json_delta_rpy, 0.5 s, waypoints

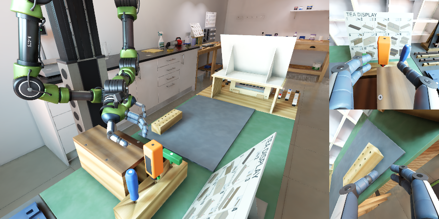R 324 27 58, 78 5 -63, -40 -74 -55, 26, tips 0 -22 145, 12 22 147, -12 21 147. L 583 -249 208, 92 -12 -38, -15 -99 -5, 58, tips 0 38 146, 12 -37 147, -12 -37 147. Base. Camera 932 -538 534, -55 70 -46, 79 61 -1

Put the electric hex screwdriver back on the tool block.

{"right": {"position": {"x": 0.2, "y": -0.1, "z": -0.1}, "thumb": {"thumb_x": 0.0, "thumb_y": -0.2, "thumb_z": 0.1}, "index": {"index_x": 0.0, "index_y": -0.2, "index_z": -0.1}, "middle": {"middle_x": 0.0, "middle_y": 0.4, "middle_z": -0.3}}, "left": {"position": {"x": -39.1, "y": 5.5, "z": 41.0}, "rotation": {"roll": 0.1, "pitch": -0.1, "yaw": 0.2}, "thumb": {"thumb_x": 0.0, "thumb_y": -0.1, "thumb_z": 0.0}, "index": {"index_x": 0.0, "index_y": -0.8, "index_z": 0.0}, "middle": {"middle_x": 0.0, "middle_y": -0.8, "middle_z": 0.0}}}
